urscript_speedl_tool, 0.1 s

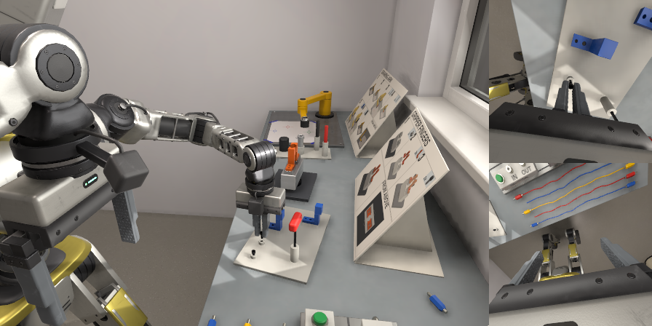R -168 249 279, 0 100 0, -30 0 -95, 110. L 21 529 702, 0 100 0, 93 0 -36, 9. Base. Camera 577, -2 43 90, 100 4 0

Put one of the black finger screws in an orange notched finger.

speedl(in_tool([0.000, 0.000, 0.000, 0.00, 0.00, 0.00]), a=5) # right
rq_move(0) # right
speedl(in_tool([0.126, 0.002, -0.130, 0.06, -0.02, -0.09]), a=5) # left
rq_move(255) # left
set_base([0.000, 0.000, 0.00])
